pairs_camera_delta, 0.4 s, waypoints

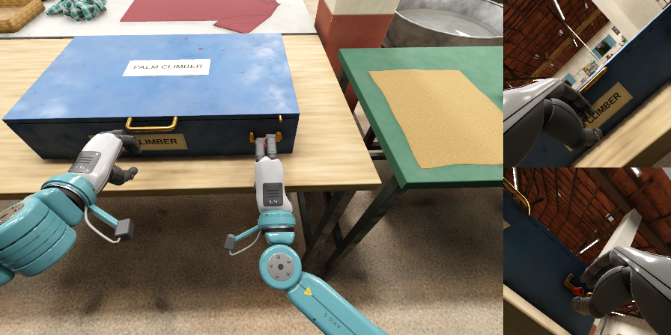R 25 -31 512, -2 -56 83, -1 -83 -56, 28, tips 15 26 124, 21 68 125, 4 68 125. L -233 -14 482, 2 5 100, -2 100 -5, 24, tips 15 -27 124, 22 -66 125, 4 -66 125. Base. Head 0 52. Camera 445, 0 -61 -79

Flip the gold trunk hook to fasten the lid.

R: position x=-1 y=-10 z=+10 rotation rx=-0.1 ry=-0.1 rz=+0.0 grip=+1 thumb thumb_x=+0 thumb_y=+0 thumb_z=+0 index index_x=+0 index_y=+0 index_z=+0 middle middle_x=+0 middle_y=+0 middle_z=+0 | L: position x=+0 y=+0 z=+0 grip=-1 thumb thumb_x=+0 thumb_y=+0 thumb_z=+0 index index_x=+0 index_y=+0 index_z=+0 middle middle_x=+0 middle_y=+0 middle_z=+0 | base forward=+0 left=+0 turn_left=+0.0
